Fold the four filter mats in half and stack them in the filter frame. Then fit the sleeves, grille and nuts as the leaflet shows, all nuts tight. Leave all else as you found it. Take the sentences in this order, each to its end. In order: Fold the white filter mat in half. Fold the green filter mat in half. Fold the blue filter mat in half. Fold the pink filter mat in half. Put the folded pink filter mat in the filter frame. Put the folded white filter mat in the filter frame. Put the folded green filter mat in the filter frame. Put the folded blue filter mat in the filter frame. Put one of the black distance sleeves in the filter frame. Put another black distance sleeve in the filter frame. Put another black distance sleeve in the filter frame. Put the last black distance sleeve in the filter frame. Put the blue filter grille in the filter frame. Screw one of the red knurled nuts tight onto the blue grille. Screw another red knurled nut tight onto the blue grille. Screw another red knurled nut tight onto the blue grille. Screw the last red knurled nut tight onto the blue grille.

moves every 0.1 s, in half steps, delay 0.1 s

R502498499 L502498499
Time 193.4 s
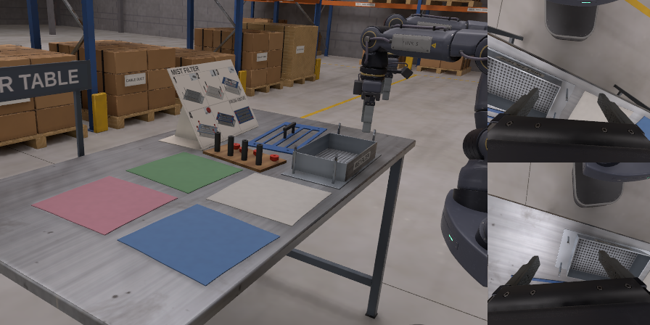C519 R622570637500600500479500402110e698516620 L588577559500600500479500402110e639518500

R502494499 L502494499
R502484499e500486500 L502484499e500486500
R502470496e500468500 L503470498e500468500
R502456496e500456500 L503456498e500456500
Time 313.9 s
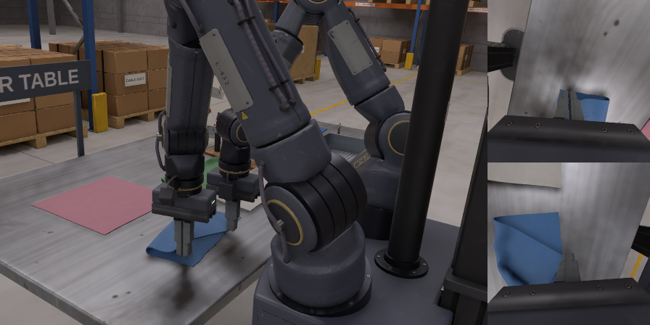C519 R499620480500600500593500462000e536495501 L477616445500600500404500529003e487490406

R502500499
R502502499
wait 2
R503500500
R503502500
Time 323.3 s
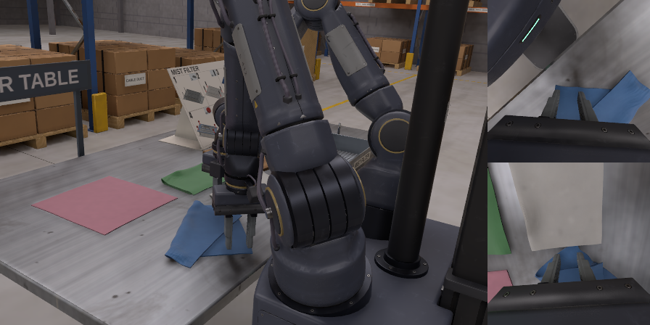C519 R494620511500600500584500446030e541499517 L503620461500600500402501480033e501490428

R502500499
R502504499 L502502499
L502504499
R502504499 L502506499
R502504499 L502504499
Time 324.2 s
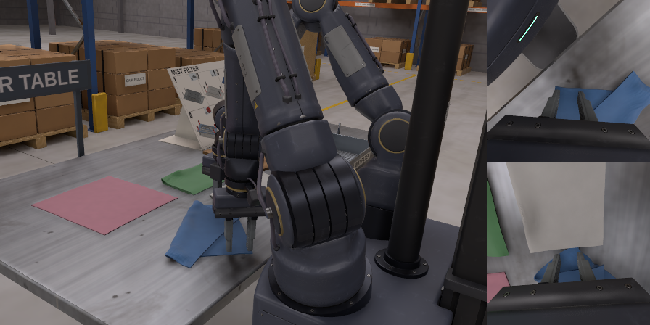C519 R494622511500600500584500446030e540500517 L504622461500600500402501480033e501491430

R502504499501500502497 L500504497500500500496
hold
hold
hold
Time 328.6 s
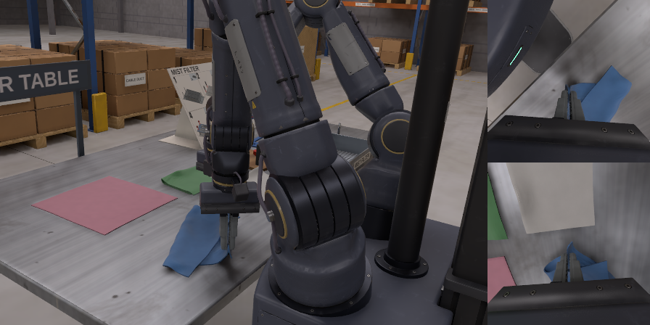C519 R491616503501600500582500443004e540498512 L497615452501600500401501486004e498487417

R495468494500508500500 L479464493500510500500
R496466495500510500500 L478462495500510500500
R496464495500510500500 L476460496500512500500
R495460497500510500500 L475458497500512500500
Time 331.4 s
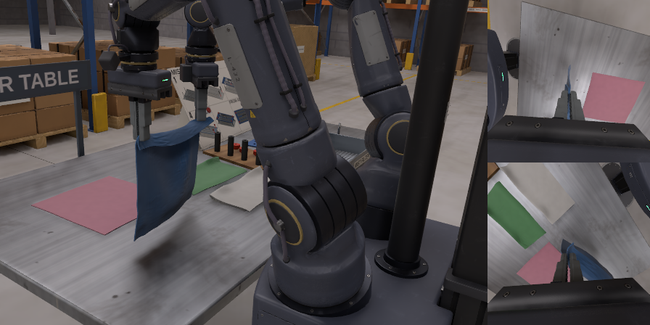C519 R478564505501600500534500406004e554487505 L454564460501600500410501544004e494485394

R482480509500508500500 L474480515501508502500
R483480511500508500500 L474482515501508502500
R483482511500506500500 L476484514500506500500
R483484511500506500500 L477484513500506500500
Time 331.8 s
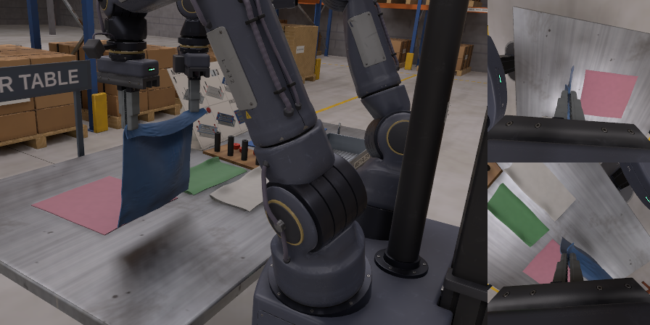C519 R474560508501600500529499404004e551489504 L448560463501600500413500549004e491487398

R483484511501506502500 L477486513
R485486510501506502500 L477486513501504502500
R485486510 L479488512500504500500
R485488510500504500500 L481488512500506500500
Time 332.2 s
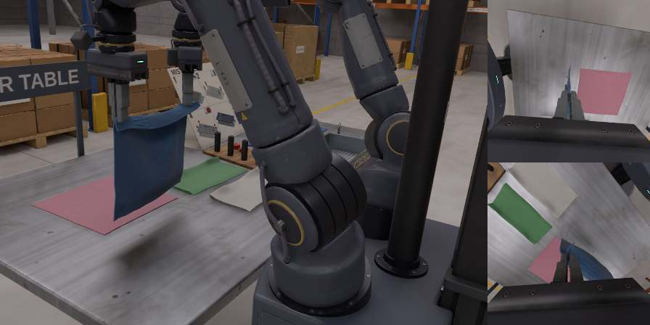C519 R470557510500600500526500403004e548490504 L443557466501600500414500551004e488489402

R487488510500504500500 L483490511
R489490509500504500500 L485490510
R495494504 L492494506500502500500
R498498501
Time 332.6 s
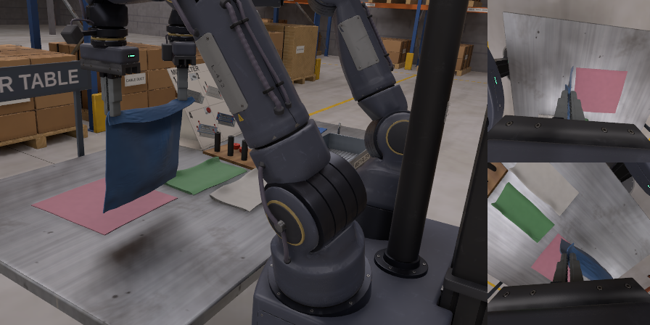C519 R467555512501600500523500403004e545491504 L439555468501600500415501553004e486491405

R502498499
hold
hold
hold
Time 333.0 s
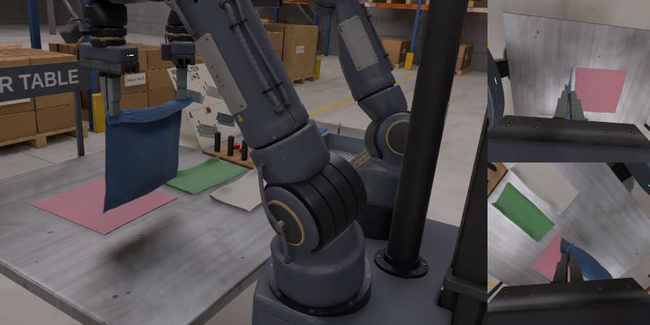C519 R467555512501600500523500403004e545492504 L439555468501600500416501554004e485491405

hold
hold
hold
hold
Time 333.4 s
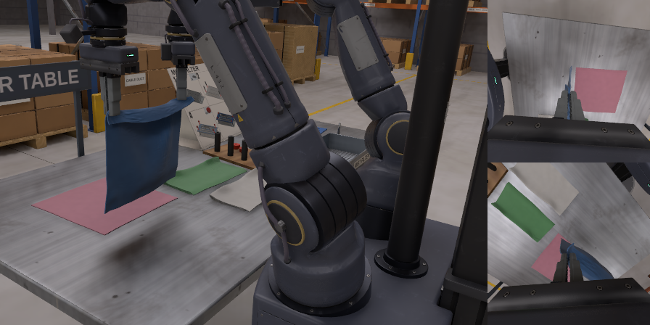C519 R467555512501600500523500403004e545492504 L439555468501600500416501554004e485491405

hold
hold
hold
hold
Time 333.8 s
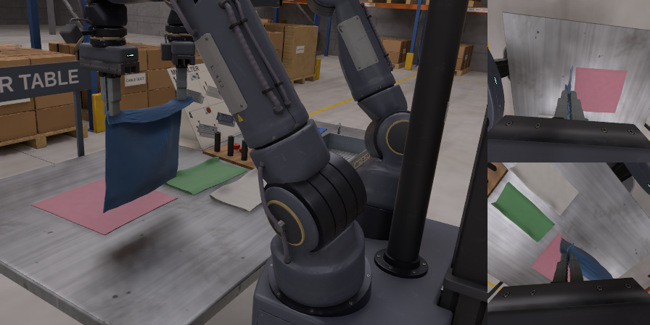C519 R467555512501600500523500403004e545492504 L439555468501600500416501554004e485491405

hold
hold
hold
hold
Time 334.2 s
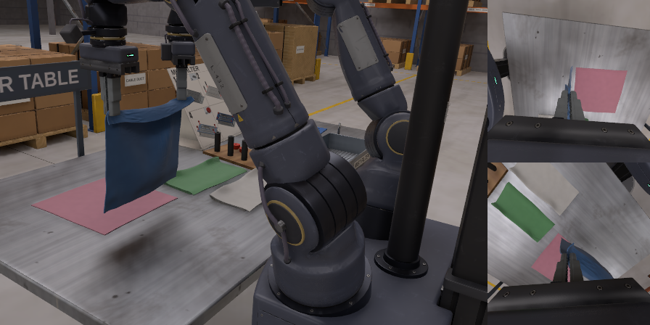C519 R467555512501600500523500403004e545492504 L439555468501600500416501554004e485491405

hold
hold
hold
hold
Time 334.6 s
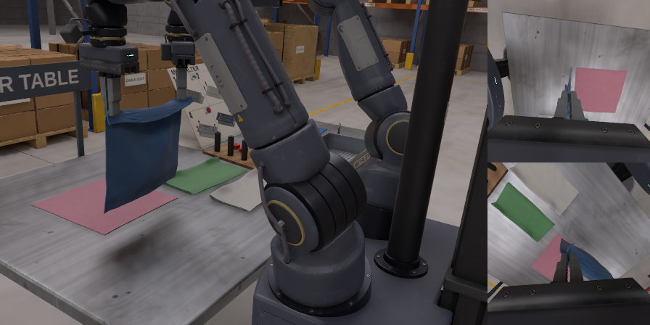C519 R467555512501600500523500403004e545492504 L439555468501600500416501554004e485491405

hold
hold
hold
hold
R503506500 L504508499
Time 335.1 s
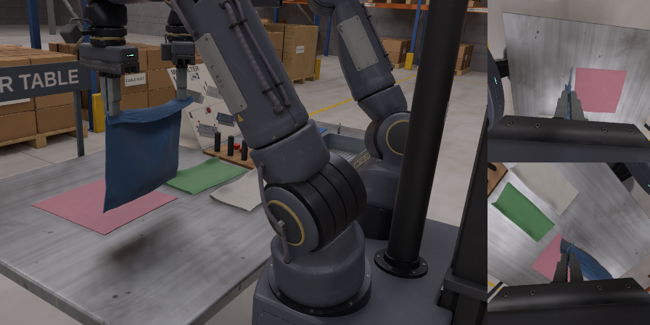C519 R467555512501600500523500403004e545492504 L439555468501600500416501554004e485491405

R504516499 L504516499500502503500
R506522498 L504520499
R506522498 L507520499
R508522497501502502500 L508522497
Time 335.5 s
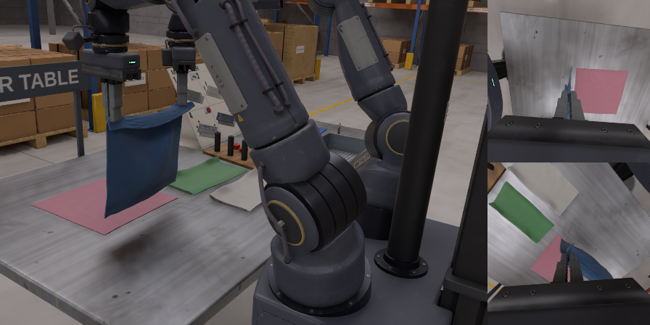C519 R467558512501600500523500403004e545492505 L439559468500600500416500554004e485491405

R509524495 L509524495
R511524494 L511524494
R512524493 L512524493
R517524489 L515526490
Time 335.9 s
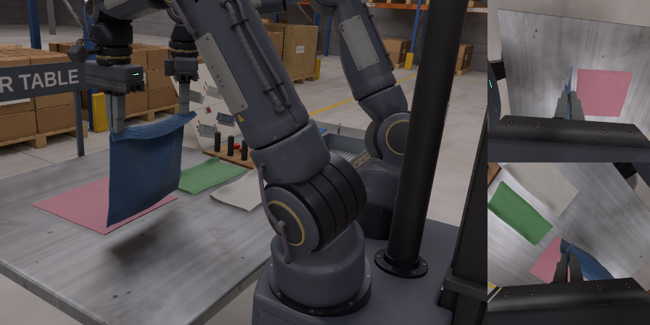C519 R469564511500600500523500403004e546491505 L441564467500600500416500554004e485491404

R520524487 L520526487
R524524486 L523524484
R524522486 L525520483
R528520483 L529520482
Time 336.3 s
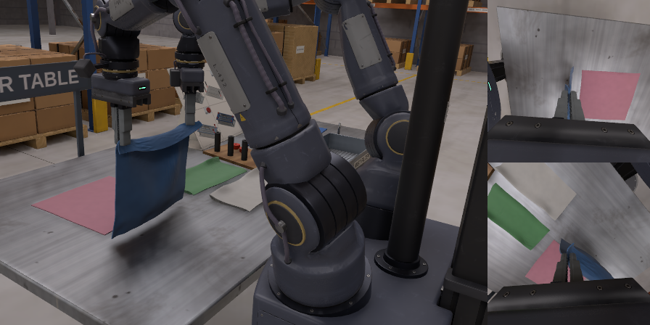C519 R472569508500600501523501403004e548490505 L445569465500600500416500554004e486490402

R531518481 L531520481
R532518480 L532518480
R534520478 L532518480
R532522480 L531522481
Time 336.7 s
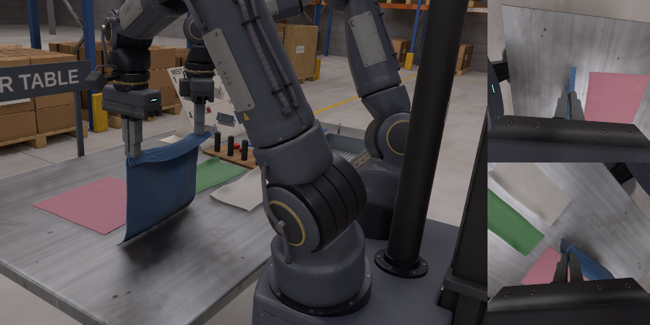C519 R478573505500600501523501403004e552488504 L451574461500600500416500554004e489488399

R531526481 L531526481
R529528482 L531528481
R529528482 L529528482
R529530482 L529530482
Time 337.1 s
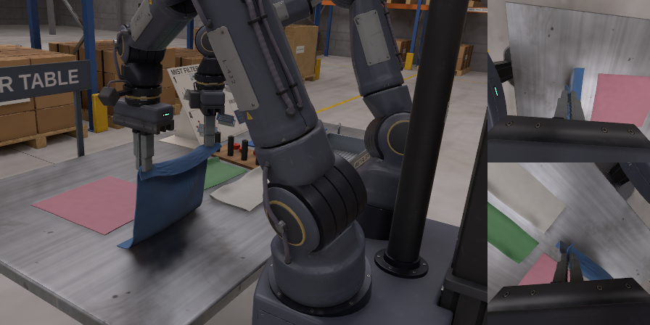C519 R484579501500600500523500403004e555487504 L457580457500600500416500554004e491487396

R529530482 L529532482
R529532482 L528532480
R529532482 L528532480
R531534481 L529532482
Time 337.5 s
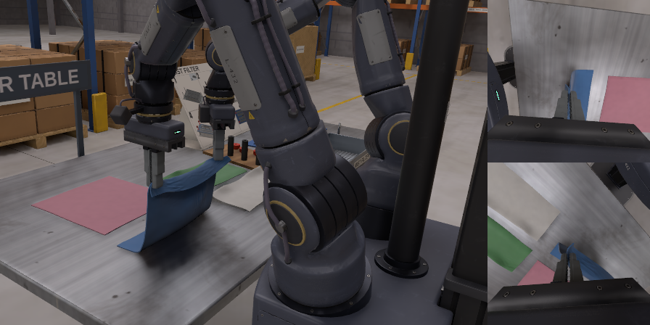C519 R490586497500600501523501403004e557486504 L462586453500600500416500554004e492486394

R531532481 L529532482
R529532482 L529532482
R528532483 L529532482
R528534483 L529532482
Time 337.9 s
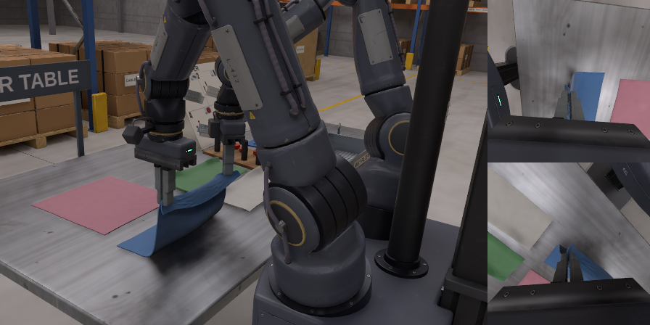C519 R496593493500600500523500403004e557486503 L468593450500600500416500554004e493486394

R529532482 L528532483
R526530482 L526530485
R526532482 L528532483
R526532485 L526532482
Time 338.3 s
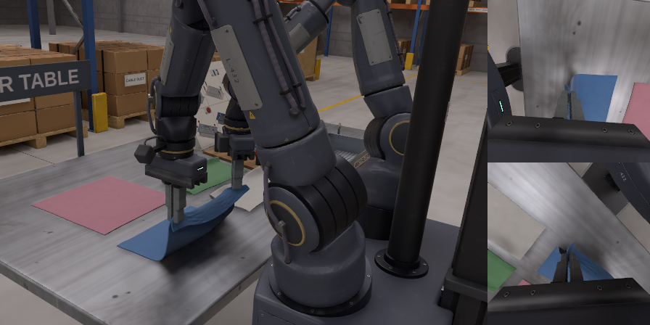C519 R501600490500600500523500403004e556486502 L473600446500600500416500554004e492486394

R526530485 L525530483
R526528485 L526528485
R526528485 L526528485
R524526486 L523526484
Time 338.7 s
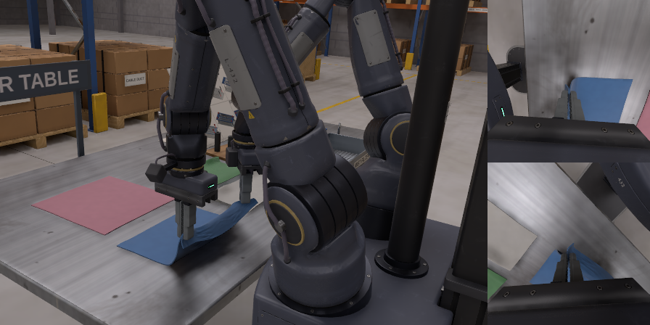C519 R506607487500600501523500403004e553487500 L478607443500600500416500554004e492487396

R523526484 L522526485
R523526484 L522526485
R523524487498500501500 L523524487
R521522488 L520522487
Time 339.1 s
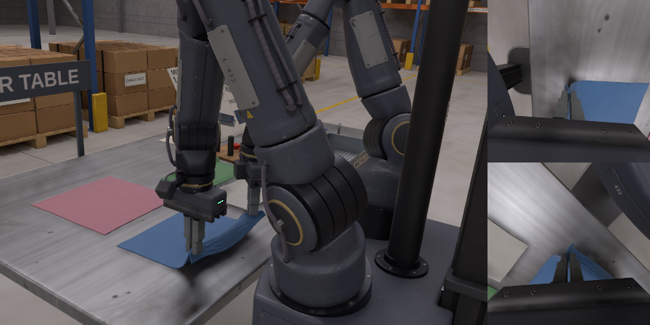C519 R511612484500600500523500403004e550487498 L483613440500600500416500554004e491487399

R520520490 L520520487
R517520489 L519520488
R519520488 L519518488
R519518488 L517518489
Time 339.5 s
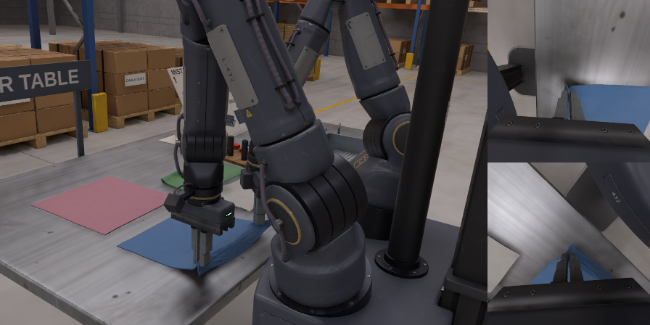C519 R515617481500600500523500403004e547488496 L486617438500600500416500554004e490488403

R517516489 L517516489
R515514493 L514514492
R512512493 L514512492
R509506495 L509508495
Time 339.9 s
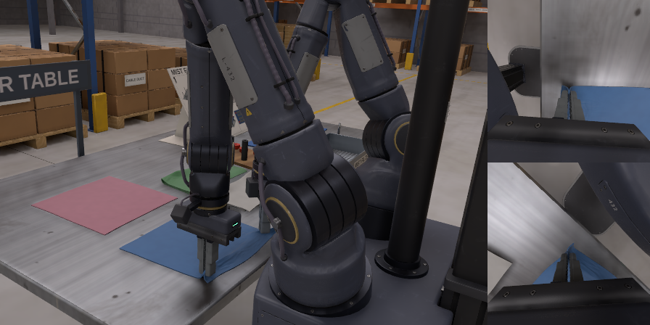C519 R518621480500600500523500403004e544489493 L489621436500600500416500554004e490489408

R506502498
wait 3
R502502499500500500509 L503500500500500500508
R502502499502500499510 L503502500500500500510
R503502500502500499504 L502502499500500500504
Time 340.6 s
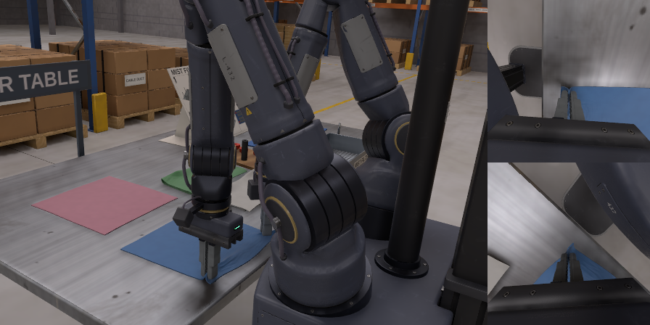C519 R518621479500600500523500403004e543489492 L490622435500600500416500554004e490489410

R503502500 L503500498501500502507
R503502500500500500496
L506500498500500500510
R502500499500500500509 L508500497
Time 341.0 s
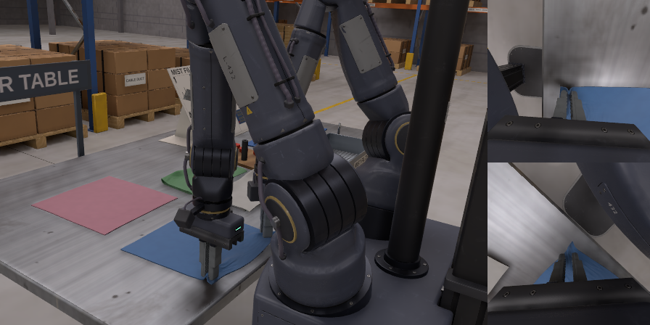C519 R518622479500600500523500403006e542490491 L490622435499600501416499554007e491489410

R502500499500500500511 L508500494500500500515
L508500494
R503500500500500500505 L509500495498500501505
L509500495
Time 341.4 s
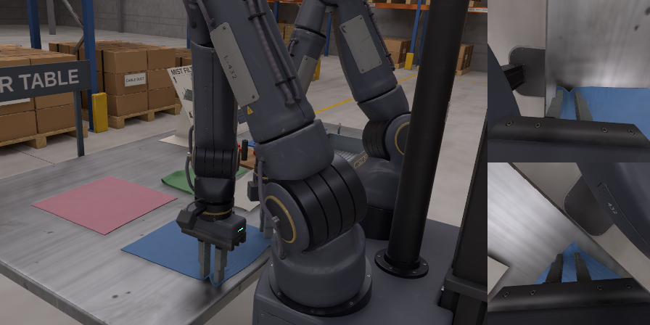C519 R518622479501600500523500403021e542490492 L491622434500600500416499554022e491489411

R503500500500500500504 L508500497500500500506
L506500495
hold
R503496500 L503496498
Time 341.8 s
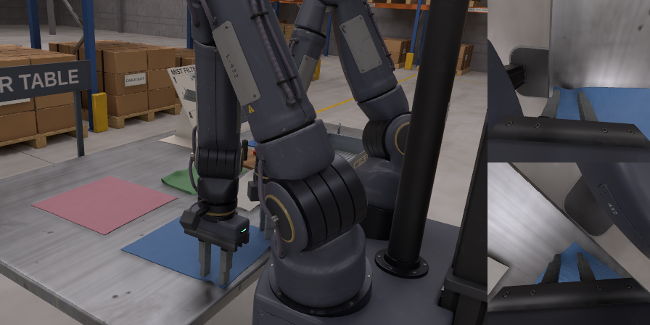C519 R519622479501600500523500403029e542490492 L493622434499600500416499554033e492488411

R503492500501500502503 L503490500
R502486499 L503486500
R502484499 L502484499
R502488499 L502488499
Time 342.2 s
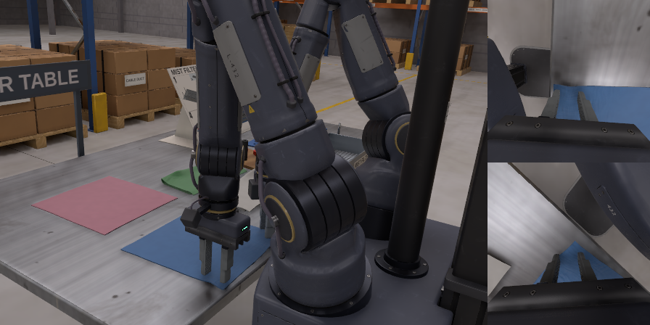C519 R519621479500600501523501403032e544489492 L493620434499600500416500554033e493488409

hold
hold
hold
hold
R498490501498494501503 L497490502500500500504
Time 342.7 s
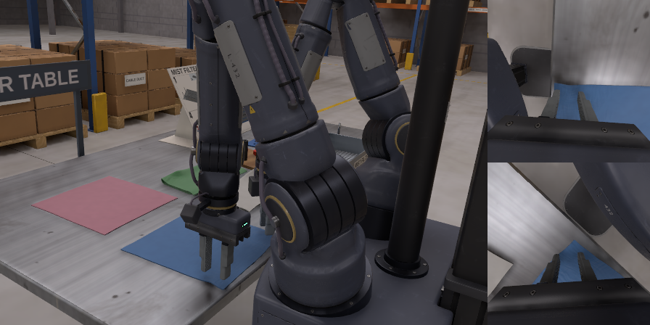C519 R519619479500600501523501403032e545488492 L493619434499600500416500554033e493487406

R494480502497486500507 L493480508500500500507
R490472503500480500500 L490472510
R488470504500476500505 L487470513500500500511
R484470505500472500500 L482470516
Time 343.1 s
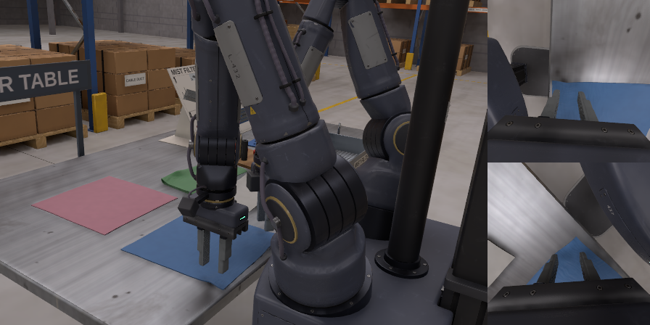C519 R517616480500600500531500405039e549487496 L492616435500600500416500554039e493486402

R479474509500470500503 L479474519499500498503
R475476510500470500500 L476476521
R470476511500468500503 L473476524500500500503
R467478513500466500500 L471478528
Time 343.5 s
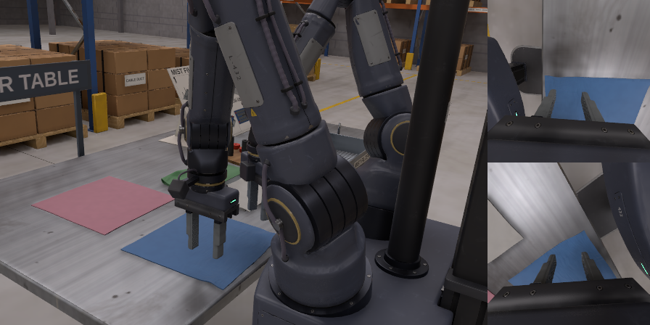C519 R513610481500600500550500414047e553487501 L487610439500600499416501554047e494486397

R466480514500466500500 L470480529501500502503
R463484514500468500500 L470484529500500500500
R463486514500470500505 L468486530
R464490516500474500500 L470490529
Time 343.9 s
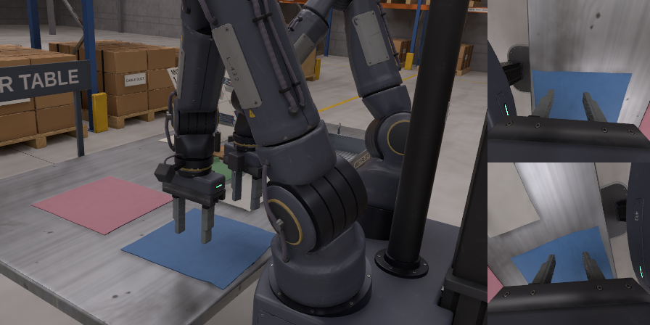C519 R505606484500600500570500429050e552488505 L480606445500600500416500554053e492486397

R464492513500476503500 L471492528501500502504
R469496512501478502500 L476496524
R475498510500482500500 L481496520
R485498507500490500500 L489498511500500500500
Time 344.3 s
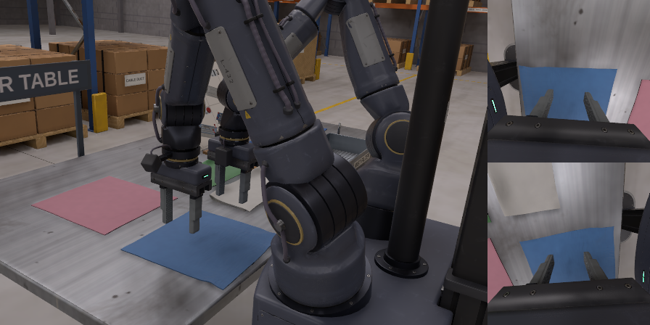C519 R497604487500600500582500442055e549491508 L474604451500600500416500554057e490488400

hold
hold
hold
R502512496 L505512496
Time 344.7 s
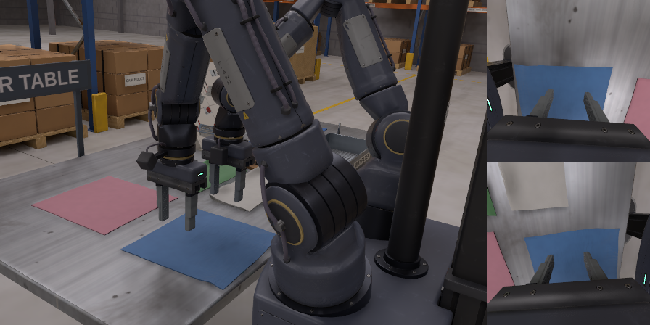C519 R495604488500600500584500446055e548491508 L472604452500600500416500554057e489488402

R503526495500498500500 L507526492500498500500
R507538492 L508538491500496500500
R505542491500496500500 L510542490500496500500
R507546489 L511544489500496500500
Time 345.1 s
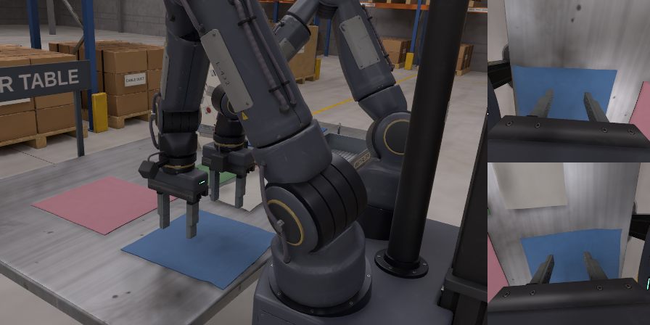C519 R496609487500600500585500447055e545493508 L473609451500600500415500553057e487490404

R507546489501496502500 L510544487
R507538492 L510540490501498502500
R505530493 L508532491501498502500
R503518495 L506518495
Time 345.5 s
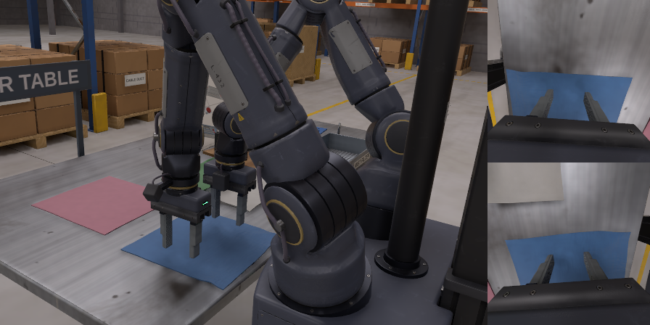C519 R497618486500600500586500449055e538496506 L475618449500600500414500551057e484492410

hold
hold
hold
R501500502 L502500499
R501502502 L502502499
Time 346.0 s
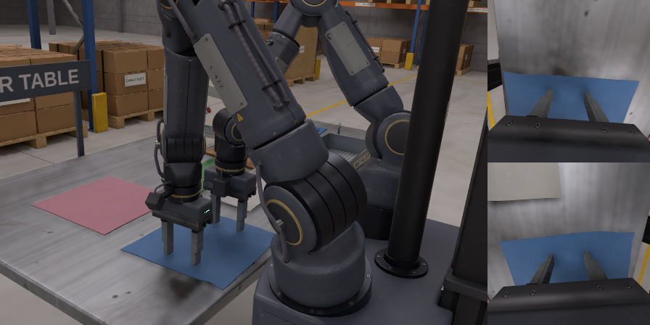C519 R497621485500600500586500449055e536497505 L476621448500600500414500550057e484493412

R502504499 L502504499
R502504499 L502504499
R502504499 L502504499
R502504499 L503504500
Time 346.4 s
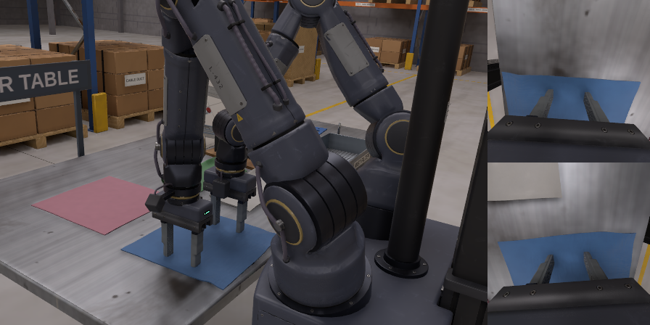C519 R497622485500600500586500449055e535498505 L475622448500600500414500550057e483494413

R502506499 L503506500500500500497
L502506499500500500496
L502504499500500500509
hold
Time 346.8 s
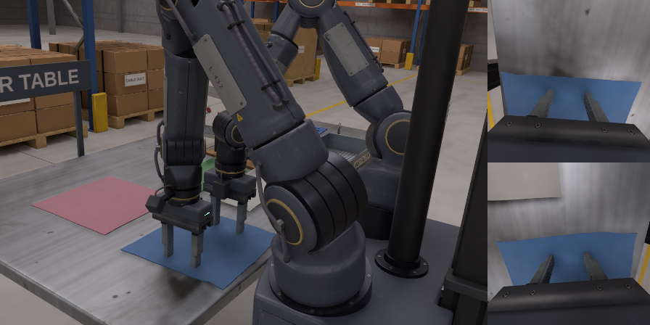C519 R497622485500600500586500449055e535498505 L476622448500600500414500550057e483494413

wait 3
R502502499
R502502499500498500496 L502504499500500500495
R502504499
R502504499500500500500
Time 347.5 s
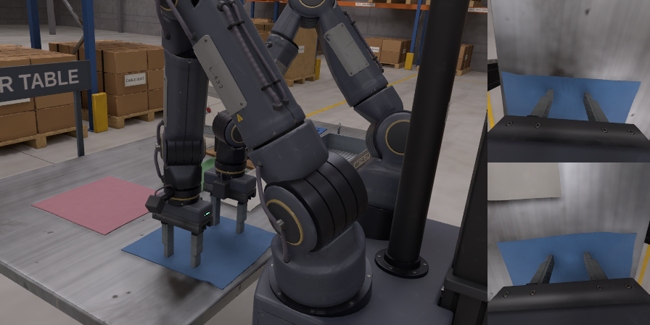C519 R497622485500600500586500449055e535498505 L476622448500600500414500550055e483494413

hold
hold
hold
R503504500500500500496 L502504499500500500496
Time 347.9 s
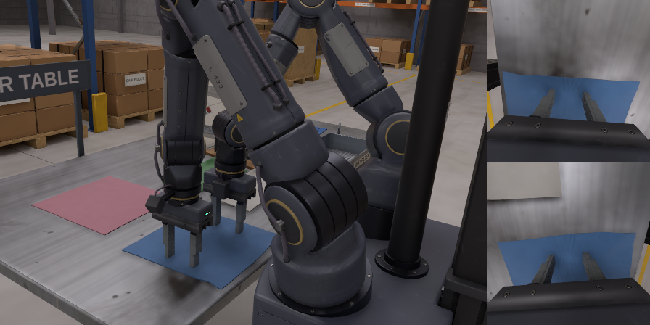C519 R497622485500600500586500450051e535498505 L476622448500600500414500550051e483494413

hold
hold
hold
R503504500500500500495 L502504499500500500496
hold
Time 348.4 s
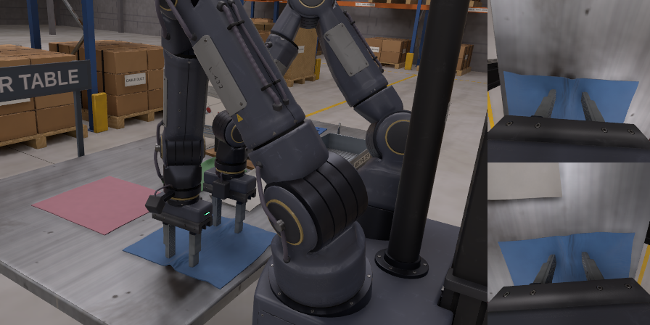C519 R497622485500600500586500450043e535498506 L475622449500600500414500550043e483494413

hold
hold
R502504499500500500496 L502504499500500500495
hold
hold
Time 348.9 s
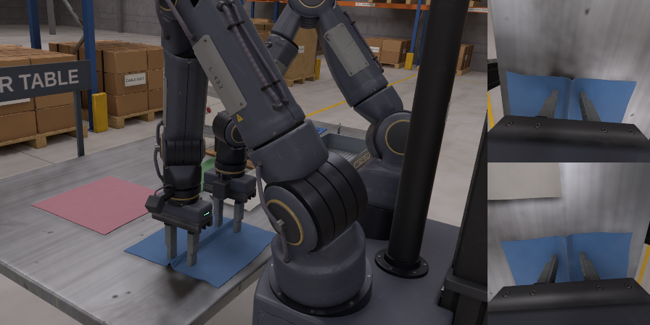C519 R497622485500600500586500450039e535498506 L475622449500600501414500550039e483494413

hold
R503504500500500500496 L502504499500500500496
hold
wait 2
R502504499500500500495 L503504498498500501496
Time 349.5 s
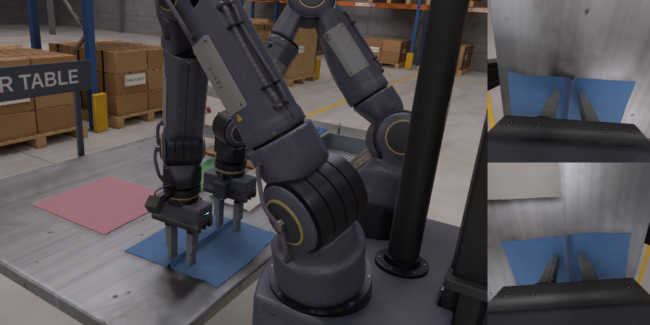C519 R497622485500600500586500450035e535498506 L475622449500600501414500550035e483494413

hold
hold
L502506499
R503504500500500500496 L502504499499500498496
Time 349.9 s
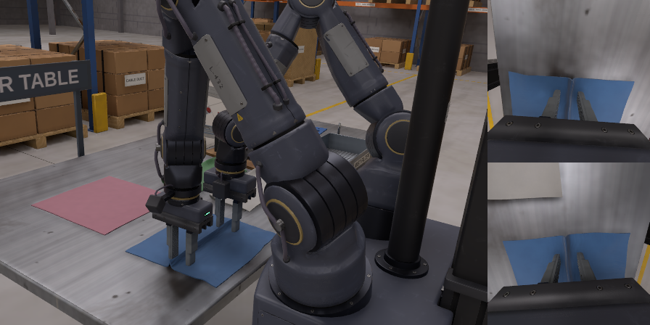C519 R497622485500600500586500450031e535498506 L475622449499600500414499550031e483494413

hold
hold
hold
R502504499500502500496 L503506498500500500495
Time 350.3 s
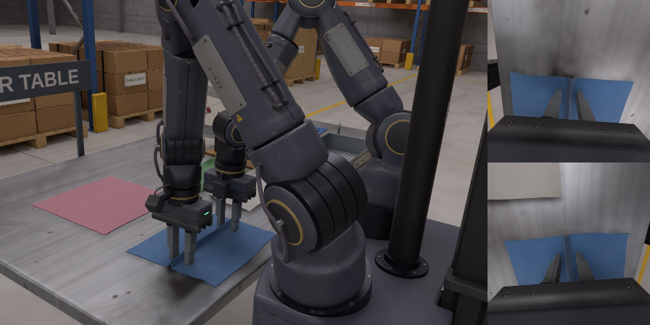C519 R497622485500600500587500450027e535498506 L475622449500600500414500550027e483494413

hold
L503504498
hold
R503506500500500500495 L502504499500500500496
R503504500
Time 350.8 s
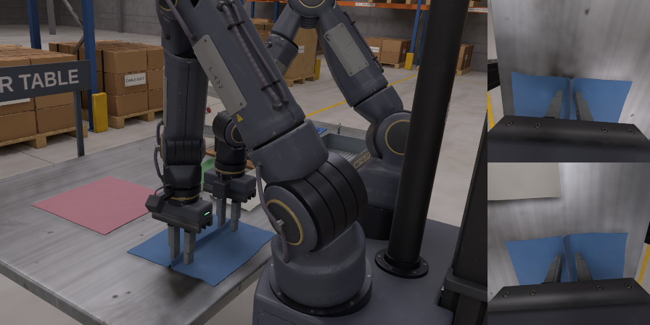C519 R497622485500600500586500449023e535498506 L475622449500600500414500550023e483494413

hold
L503506498
R503504500500500500495 L503504498500500500495
hold
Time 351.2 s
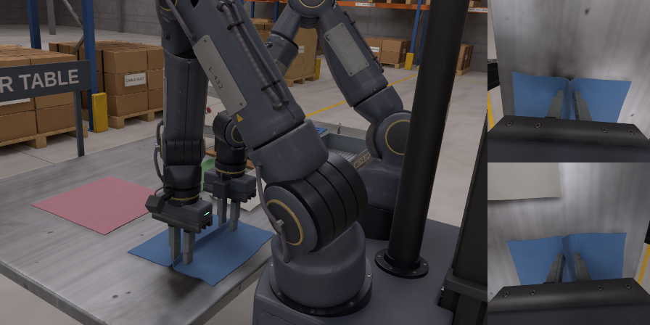C519 R497622485500600500586500449016e535498506 L475622449500600500413500550016e483494413

hold
hold
R502504499502500499494 L502506499500500500495
hold
R500506500500500500500 L502504499
